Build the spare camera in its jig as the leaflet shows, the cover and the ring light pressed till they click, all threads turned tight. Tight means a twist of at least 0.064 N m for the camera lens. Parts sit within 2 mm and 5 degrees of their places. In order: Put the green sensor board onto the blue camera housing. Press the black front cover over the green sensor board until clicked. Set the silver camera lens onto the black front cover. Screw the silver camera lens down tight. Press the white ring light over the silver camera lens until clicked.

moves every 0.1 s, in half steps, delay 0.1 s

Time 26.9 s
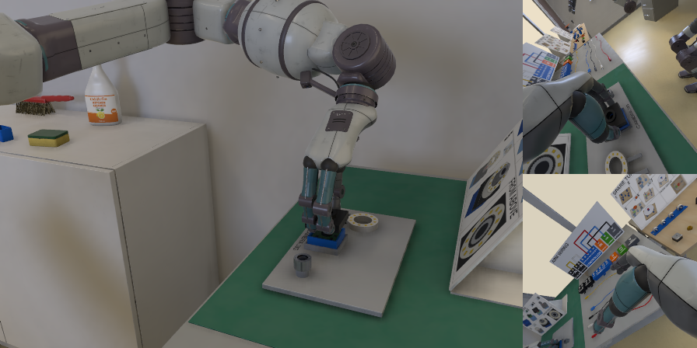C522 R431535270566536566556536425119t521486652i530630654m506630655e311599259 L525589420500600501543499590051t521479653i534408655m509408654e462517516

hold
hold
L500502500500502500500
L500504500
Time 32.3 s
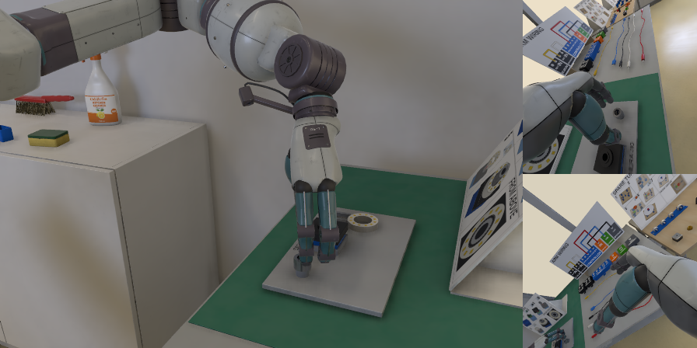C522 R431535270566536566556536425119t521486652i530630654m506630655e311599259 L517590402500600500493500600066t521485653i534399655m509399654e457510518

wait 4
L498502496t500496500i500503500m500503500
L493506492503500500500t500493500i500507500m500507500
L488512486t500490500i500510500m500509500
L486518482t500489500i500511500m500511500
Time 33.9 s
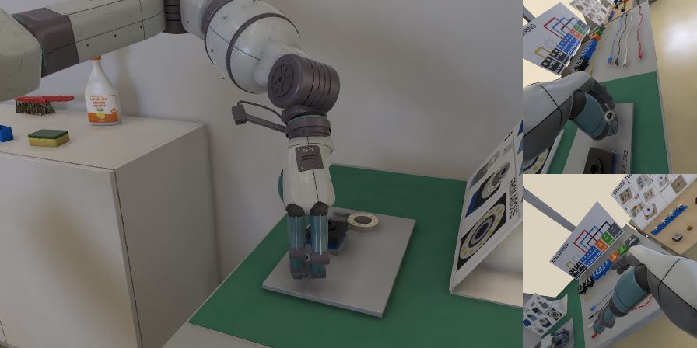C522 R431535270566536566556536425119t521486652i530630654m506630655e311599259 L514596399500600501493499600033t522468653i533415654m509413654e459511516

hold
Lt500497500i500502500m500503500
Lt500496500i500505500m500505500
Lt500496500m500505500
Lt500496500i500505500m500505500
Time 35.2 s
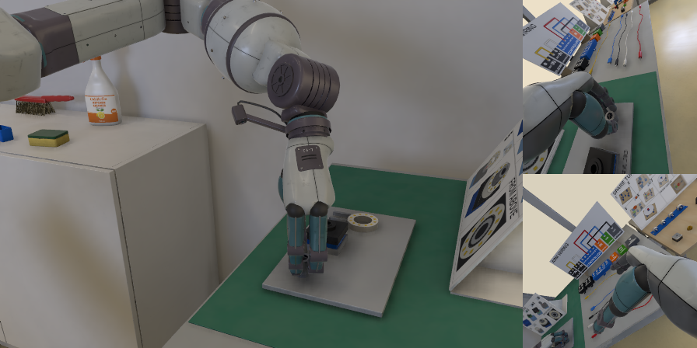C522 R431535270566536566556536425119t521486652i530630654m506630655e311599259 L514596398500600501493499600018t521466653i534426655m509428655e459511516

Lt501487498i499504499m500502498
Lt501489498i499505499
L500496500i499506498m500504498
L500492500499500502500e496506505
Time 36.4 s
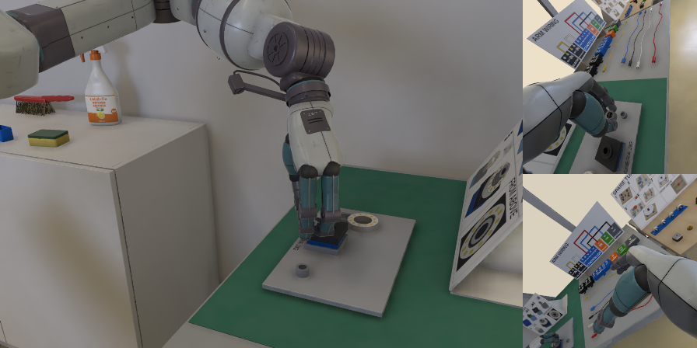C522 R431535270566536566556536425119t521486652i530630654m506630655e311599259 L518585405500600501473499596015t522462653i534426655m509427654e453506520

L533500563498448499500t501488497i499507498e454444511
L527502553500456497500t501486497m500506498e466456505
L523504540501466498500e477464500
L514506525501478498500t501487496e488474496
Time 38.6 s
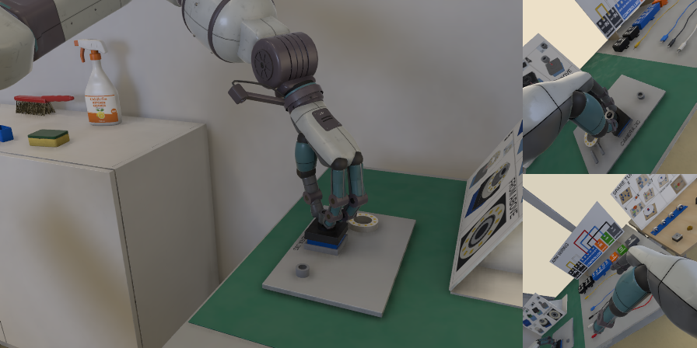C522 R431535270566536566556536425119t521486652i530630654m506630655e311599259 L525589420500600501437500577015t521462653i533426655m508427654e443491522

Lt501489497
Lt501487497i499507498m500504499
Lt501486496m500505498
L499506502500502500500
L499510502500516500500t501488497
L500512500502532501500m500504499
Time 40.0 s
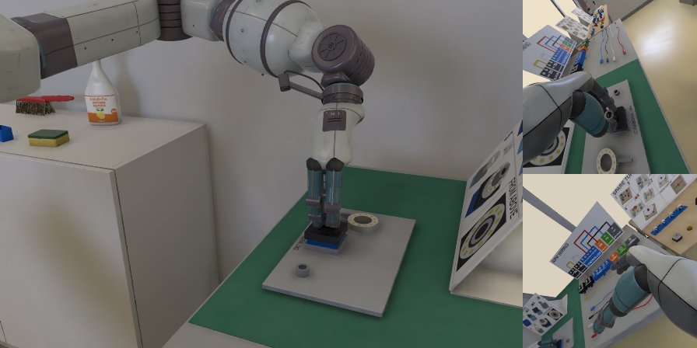C522 R431535270566536566556536425119t521486652i530630654m506630655e311599259 L525589420502600500528500596014t521462653i534427655m509427654e455515521

L500510500502608504500
L500510500503606502500
L500510500505606504500
L500510500506592502500
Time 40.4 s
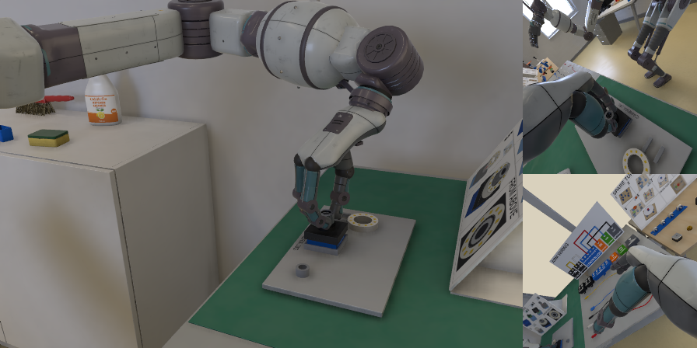C522 R431535270566536566556536425119t521486652i530630654m506630655e311599259 L525589420501600499589499545015t521462653i533427654m509428654e474526505

L500510500504570501500
L499510502504542501500
L499510502503520502500
hold
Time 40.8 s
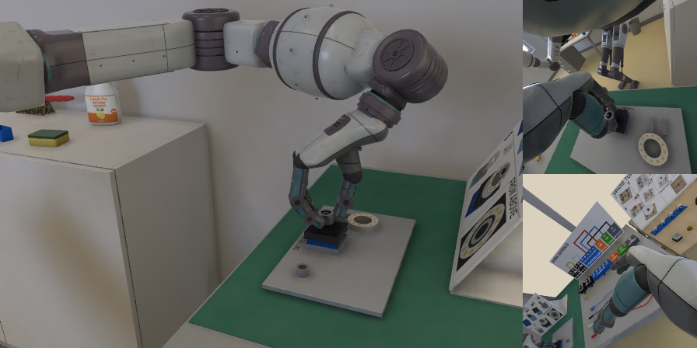C522 R431535270566536566556536425119t521486652i530630654m506630655e311599259 L525589420500600500599500512014t521463653i533428654m509428654e479530499

hold
L500506500t501492499i500503499m500501500
L500502500500498500500t500498500i500501500
L503502500500490500500t500501500i500499500m500499500
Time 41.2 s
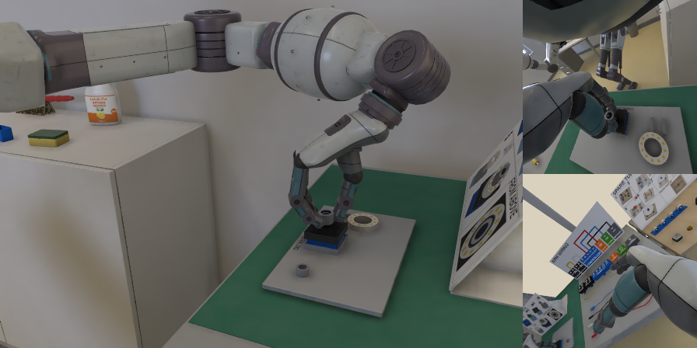C522 R431535270566536566556536425119t521486652i530630654m506630655e311599259 L525589420500600501599500512015t521464653i534427654m509428654e479530499

L503504500500476500500
L503504500500454500500t500501500i500499500m500499500
L500502500500432500500i500499500m500499500e462478544
L502500501498410499500t500503500i500496500m500496500
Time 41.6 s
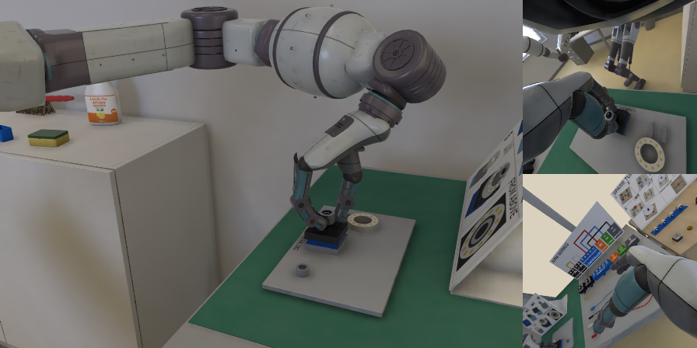C522 R431535270566536566556536425119t521486652i530630654m506630655e311599259 L525589419500600502592499540019t520465653i534426655m509427654e476528503

L502500501498398499500t500504499i499496500m500495500e430464570
L502498501498392499500m500494500
L500498500497390498500t501501500i500496500m500495500
L500498503497388498500t501499501
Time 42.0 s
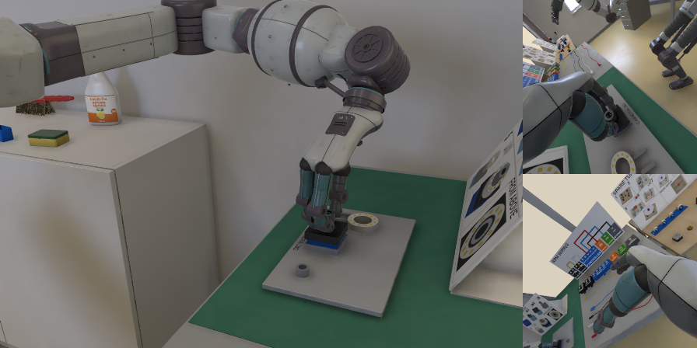C522 R431535270566536566556536425119t521486652i530630654m506630655e311599259 L525590419500600503551498586027t520469652i533422655m509421654e466522512

L500498503495392496500t501497501i501497500m500498501
L500496503495404496500e428444539
L500498500497416498500i500499500
L500498500497424498500
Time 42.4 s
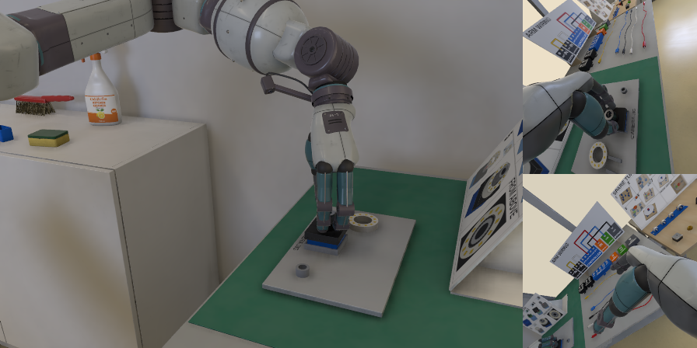C522 R431535270566536566556536425119t521486652i530630654m506630655e311599259 L525589420499600502484498599028t521466653i534418655m509419655e451511523

L500500500497434498500
L498498499498444496500
L498498499498450496500
L498498499500452497500e491434478
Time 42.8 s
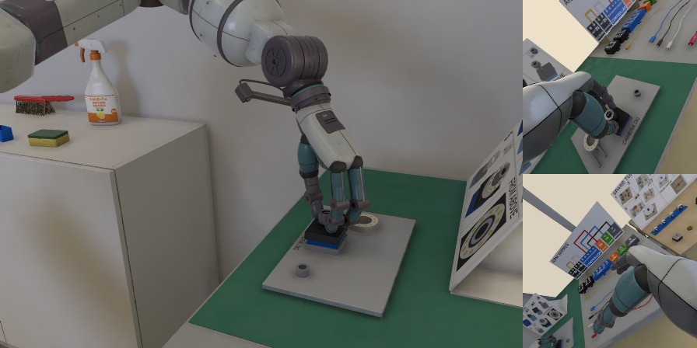C522 R431535270566536566556536425119t521486652i530630654m506630655e311599259 L526589420499600501443498582027t521466653i534418655m509419655e445497523

L498500499498450499500e494464488
L498500499498448499500
L500500500500448500500e503508502
L502500501501448498500
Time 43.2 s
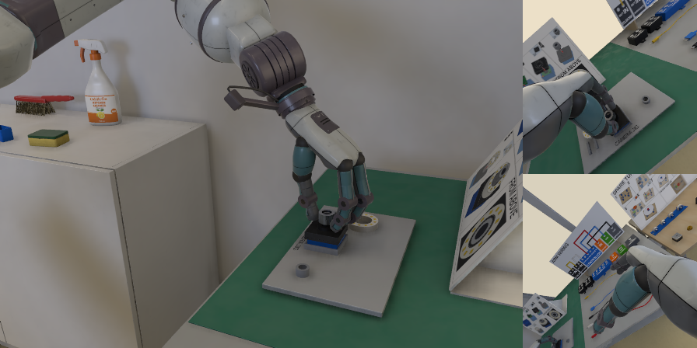C522 R431535270566536566556536425119t521486652i530630654m506630655e311599259 L525589420499600501416499554027t521466653i534418655m509419655e444488520

L501500498501438498500
L501500498501424498500
L501498498501410498500e554550485
L500500500503400500500
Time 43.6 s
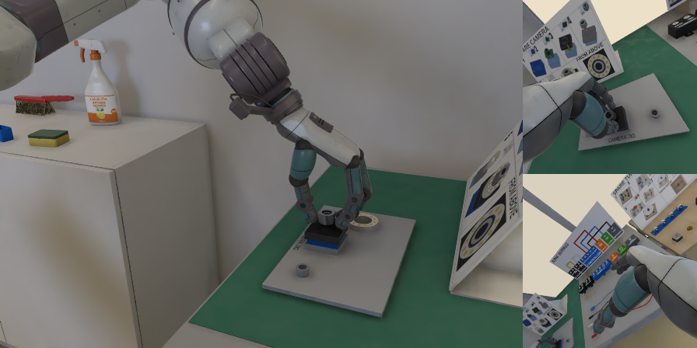C522 R431535270566536566556536425119t521486652i530630654m506630655e311599259 L525589420499600500401499515027t521466653i534418655m509419655e447493520

L500500500503394500500
L500502500504392501500
L498502499504396501500
L498502499504412501500
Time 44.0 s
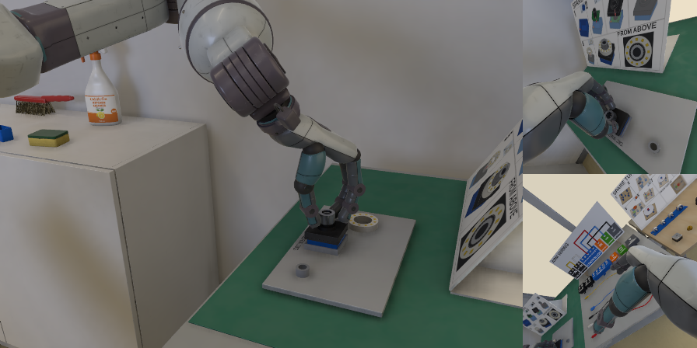C522 R431535270566536566556536425119t521486652i530630654m506630655e311599259 L526589420500600499416499446027t521466653i534418655m509419655e462506513

L498502499506436502500
L497500500506466502500
hold
hold
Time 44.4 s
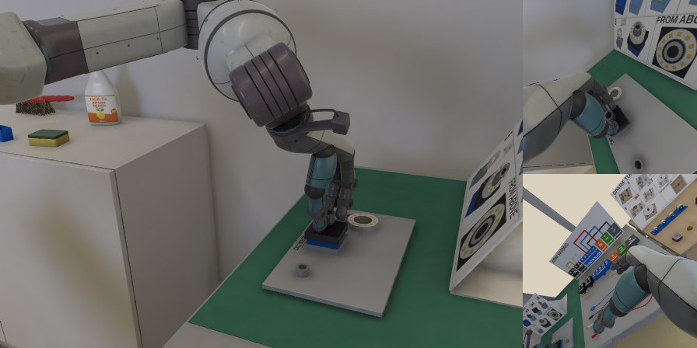C522 R431535270566536566556536425119t521486652i530630654m506630655e311599259 L526589420501600500442501418027t521466653i534418655m509419655e473519505

L500502500502500501500
Lt500499500m500501500
Lt500495500i500504500m500505500
Lt500494500i500505500m500506500
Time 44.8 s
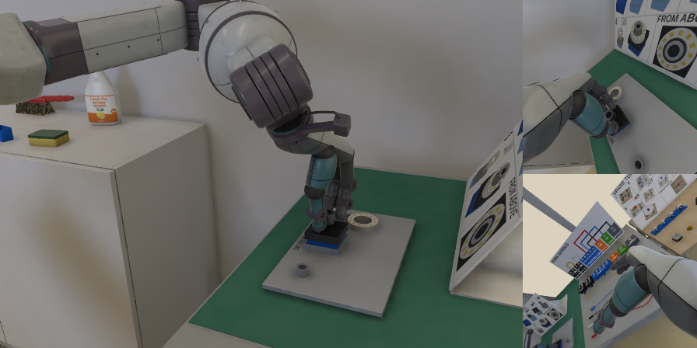C522 R431535270566536566556536425119t521486652i530630654m506630655e311599260 L526589420500600501442501418025t521465653i534419655m509420655e474519504

Lt500495500i500505500m500506500
Lt500500499i500505500m500506500
Lt500501500i500505500m500501500
L500500500i500505500
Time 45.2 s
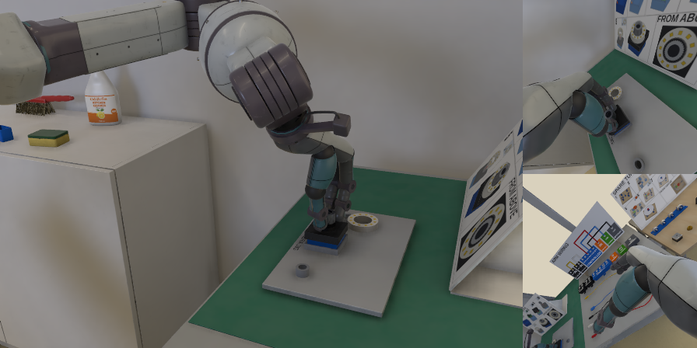C522 R431535270566536566556536425119t521486652i530630654m506630655e311599260 L525589420500600501442501418018t521463653i534424655m509426655e474519504

Lt500499500i500501500m500502499
Lt501493498i499501499m500504498
Lt501491498i499502499m500506498
Li499503499m500505498
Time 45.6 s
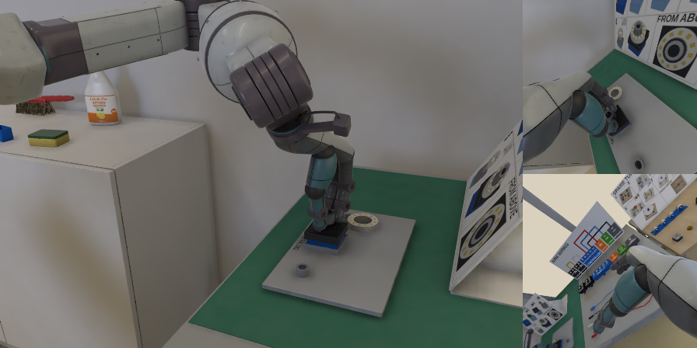C522 R431535270566536566556536425119t521486652i530630654m506630655e311599260 L525589420500600501442501418016t522463653i534426655m509426655e474519504

L500502500500512500500t500492498i500504499
L500504500500528500500e481478516
L500504500500558500500t500491498
L501504498497590500500t501490498i499504499m500506498e426418552
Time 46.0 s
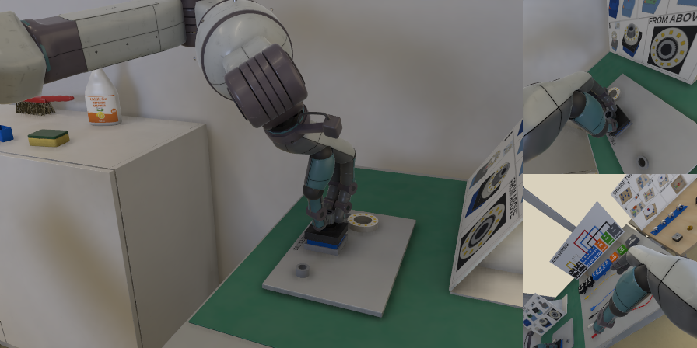C522 R431535270566536566556536425119t521486652i530630654m506630655e311599259 L525590420500600502433501426016t522462653i534426655m509426655e472517505

L501502498497610500500t501489497i499505498
L500502500497614500500t501488497m500507497
L500502500497608500500
L501500498496600499500e422440534
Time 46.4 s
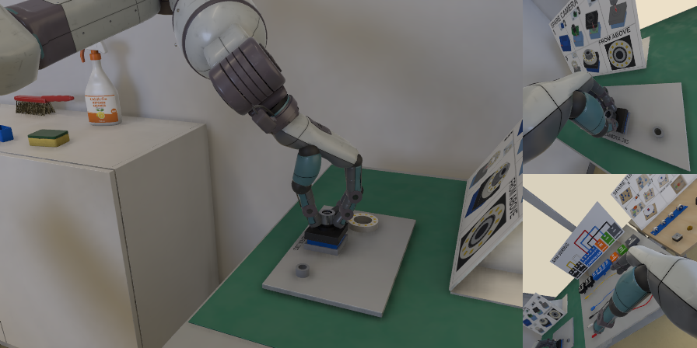C522 R431535271566536566556536425119t521486652i530630654m506630655e311599259 L526590420499600503401500489015t522462653i534426654m509427655e457501515

L500502497496592499500t500489497
L500500497496576499500
L500502497497560500500t498490497m501504498
L499502494496550502500t497490497
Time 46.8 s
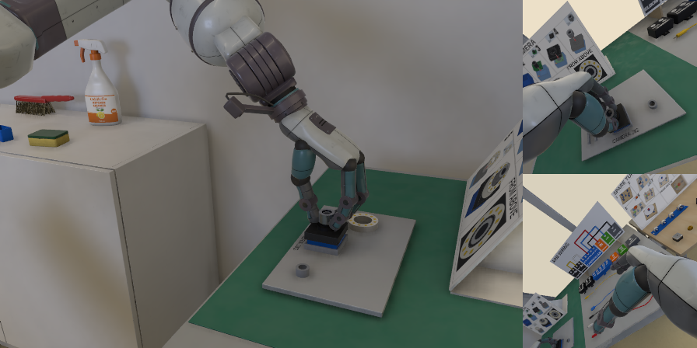C522 R431535271566536566556536425119t521486652i530630654m506630655e311599260 L526590420500600503413499550013t524461653i535424655m508430654e445488519

L499502494496548502500t496490497m501502499e496468485
L498502496497546500500m501500500
L498504496497546500500m501499501e504508501
L498504496499544502500t500491498i497511497
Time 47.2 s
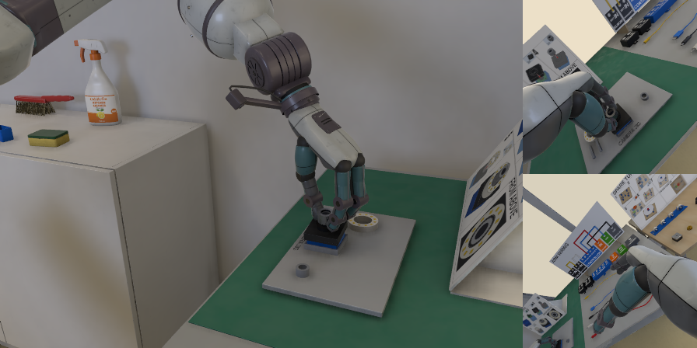C522 R431535270566536566556536425119t521486652i530630654m506630655e311599259 L526590420501600502434500575012t521460652i535423655m508432652e444484518

L498504499499544502500
L497504498500546503500
L497504498499548504500i498509498m500497502
L497504498500558503500
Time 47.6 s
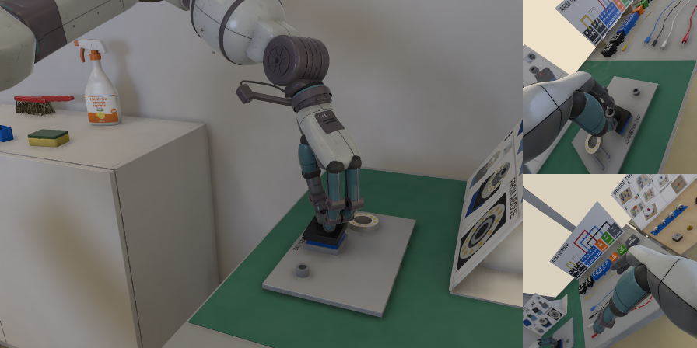C522 R431535270566536566556536425119t521486652i530630654m506630655e311599259 L526590420501600501456500590011t522459652i534422655m508434652e445494522

L495504496500572503500
L495504496500584503500
L495506496502600504500i498512496m501493503
L495506496502612504500
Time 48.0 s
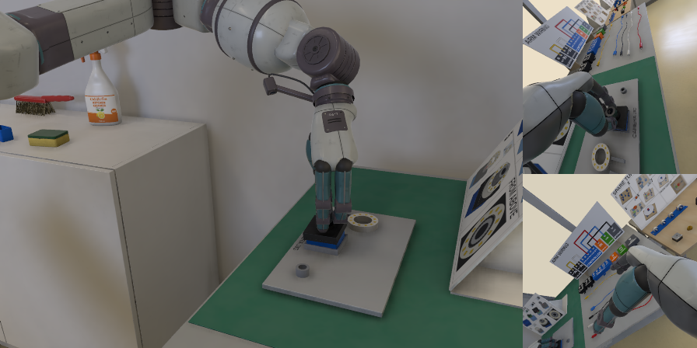C522 R431535270566536566556536425119t521486652i530630654m506630655e311599259 L526589420502600500504500600009t522458652i534421656m508436651e451509522

L494506498502618504500
L493506500505620504500
L493506500506620502500
L494506501506616502500
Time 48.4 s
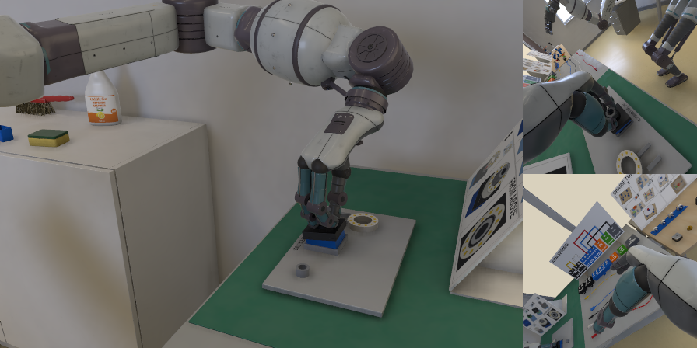C522 R431535270566536566556536425119t521486652i530630654m506630655e311599259 L526589419502600499575500567010t522459653i534422655m508435651e467521512

L496506502505594504500
L498504503506566505500t498492497i498512496
L498504506506536502500
hold
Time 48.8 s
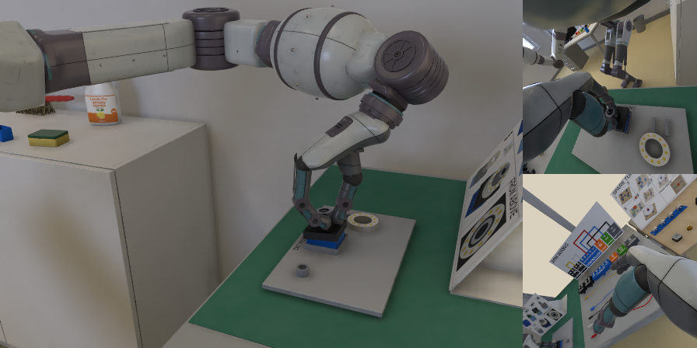C522 R431535270566536566556536425119t521486652i530630654m506630655e311599259 L525590419500600499599500513012t520459652i534423655m508432653e479530499

Lt501492498i498512496
hold
hold
hold
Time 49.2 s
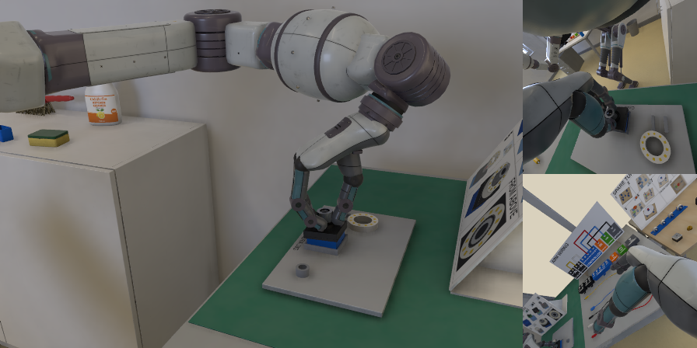C522 R431535270566536566556536425119t521486652i530630654m506630655e311599259 L525590419500600499599500512013t519460652i534424654m508430654e479530498

hold
L499500504t502493498i499508498m501500500
L499498504503498500500t501498499i500502499m501500500
L499498504503490500500t500501500i500499500m500499500
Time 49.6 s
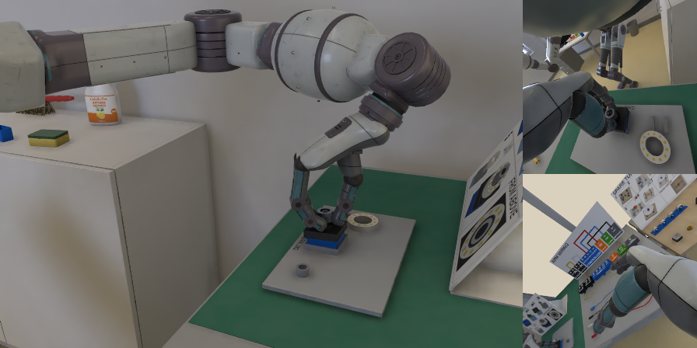C522 R431535270566536566556536425119t521486652i530630654m506630655e311599259 L525590419500600500599500512013t519461652i534424655m509430654e479530498

L501498506502478501500
L501498506502454501500t500501500i499499500m499498500
L500498503502430501500i500499500
L500498503501410498500t500503500i500496500m500496500e448466556
